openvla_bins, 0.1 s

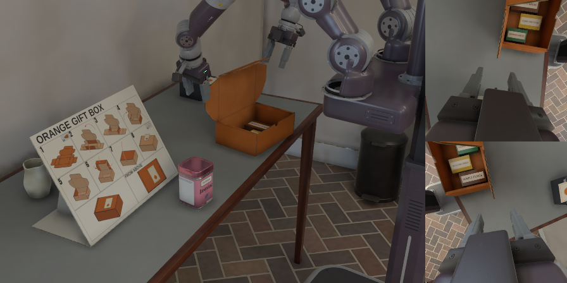R 228 -295 2005, -31 92 24, -74 -39 55, 61. L -46 -150 1699, 12 70 71, 78 38 -51, 57. Base. Camera 1579, 0 -90 -43

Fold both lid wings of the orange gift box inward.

128 128 129 129 125 127 165 128 128 128 128 128 128 156 128 128 128
